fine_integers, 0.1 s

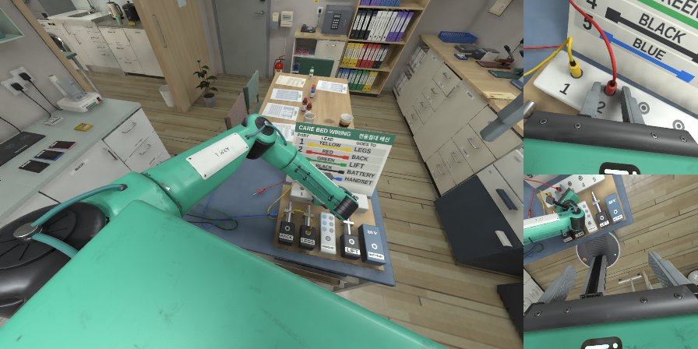R 437 -247 588, 0 0 -100, 0 -100 0, 110. L 613 -25 80, 63 39 -67, 52 -85 -1, 30. Base. Head 24 52. Camera 125 28 744, 56 25 -79, 41 -91 0
43735,-24702,58784,-31400,4,41,11000,61306,-2453,7983,-25832,-7239,-11344,3018,0,0,0,4199,9073

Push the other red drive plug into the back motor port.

43729,-24690,58756,-31408,4,42,11000,60997,-2623,8676,-25768,-7221,-11444,3018,2,8,2,4180,9073
